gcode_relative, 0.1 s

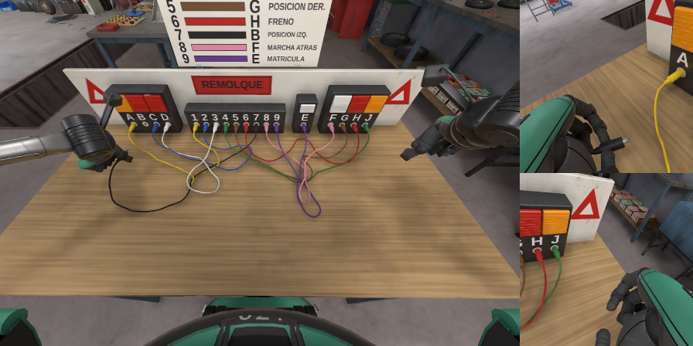R 436 -349 138, 20 17 -97, 64 -77 0, 13, tips 17 27 106, 18 66 108, 6 43 74, -10 40 66, -22 39 59. L 483 393 55, 36 -6 -93, -19 -98 -1, 0, tips 18 -34 106, 20 -56 108, 6 -43 64, -10 -41 57, -22 -42 52. Base. Head 0 46. Camera 128 0 451, 61 0 -79, 0 -100 0

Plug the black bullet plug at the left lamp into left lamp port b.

T2 G91 G1 X16.7 Y2.6 Z11.2 A-0.5 B0.5 C2.8 S0.0
